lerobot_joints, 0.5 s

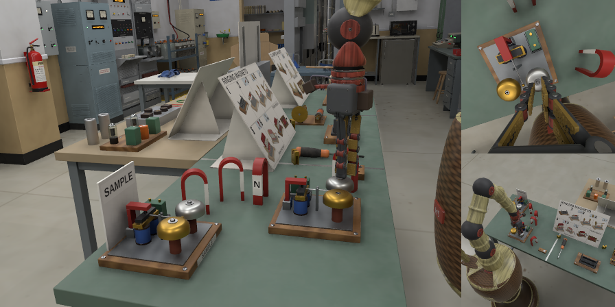R joints 3 0 42 119 -1 19 -160, 386 -22 105, 0 0 -100, -39 -92 0, 13. Torso joints 319. Base. Camera 444 798 400, 21 -93 -31, -98 -20 -5
{"j1.pos": 3.5, "j2.pos": -0.1, "j3.pos": 42.2, "j4.pos": 119.0, "j5.pos": -0.5, "j6.pos": 18.6, "j7.pos": -159.8, "grip.pos": 10, "t1.pos": 318.9, "forward.pos": 0.0, "left.pos": 0.0, "turn_left.pos": 0.0}

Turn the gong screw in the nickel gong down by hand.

{"j1.pos": 4.0, "j2.pos": 0.5, "j3.pos": 42.6, "j4.pos": 118.8, "j5.pos": 0.9, "j6.pos": 18.0, "j7.pos": -169.1, "grip.pos": 10, "t1.pos": 318.9, "forward.pos": 0.1, "left.pos": 0.2, "turn_left.pos": 0.0}
